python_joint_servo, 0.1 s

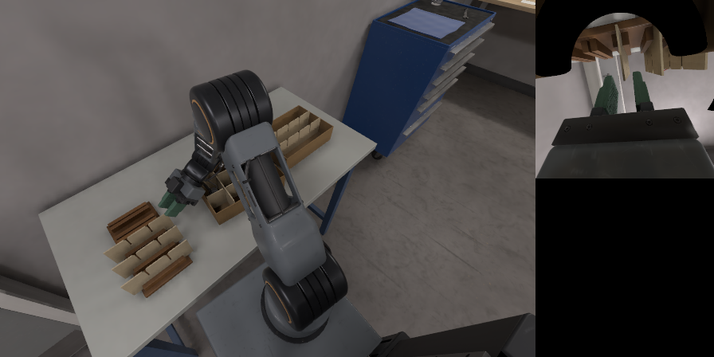R joints 3 36 114 65 66 32, 455 135 97, -9 84 -54, -99 -11 -1, 26. Torso joints 527. Base. Camera 0 122 698, 49 -36 -79, -59 -81 0
arm.servo_j([0.053, 0.630, 1.991, 1.138, 1.155, 0.560])
arm.gripper.move(0.026)
torso.move(0.527)
base.move(0.000, 0.000, 0.000)

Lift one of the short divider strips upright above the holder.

arm.servo_j([0.011, 0.664, 1.996, 1.193, 1.127, 0.536])
